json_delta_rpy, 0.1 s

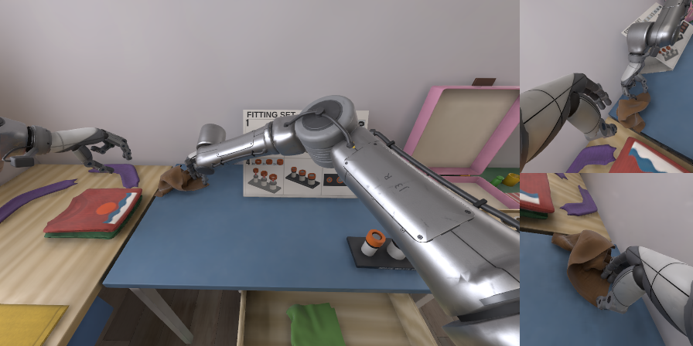R 710 234 778, 0 0 -100, 70 72 0, 37, tips 14 24 134, 26 77 135, 6 77 135, -11 44 71. L 602 421 932, 28 -20 -94, -77 54 -34, 40, tips 14 -23 134, 25 -79 135, 7 -79 135, -11 -43 72. Base. Head 0 38. Camera 141 3 1256, 79 0 -62, 0 -100 0

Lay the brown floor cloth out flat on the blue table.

{"right": {"position": {"x": -0.1, "y": 0.0, "z": -0.8}}, "left": {"grip": 0.38}}
